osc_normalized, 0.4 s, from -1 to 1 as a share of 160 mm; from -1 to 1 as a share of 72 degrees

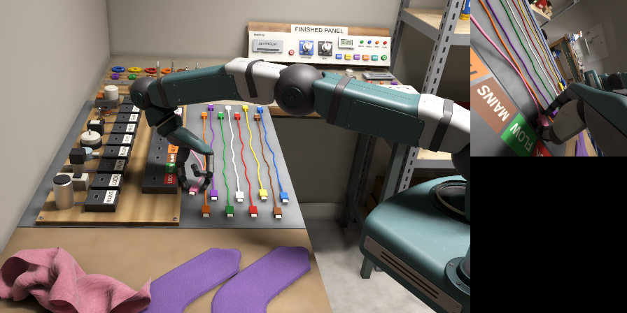R 529 296 17, -33 20 -92, -52 -86 0, 14, tips 15 27 124, 15 67 125, 6 44 75. Base. Camera -252 750 608, 71 -51 -49, -56 -83 6

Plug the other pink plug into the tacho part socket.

[0.001, -0.002, -0.012, 0.000, 0.000, 0.000, 0.83, -0.001, 0.030, -0.001, 0.001, -0.030, 0.000, 0.000, 0.000, 0.000, 0.000, 0.000, 0.000]
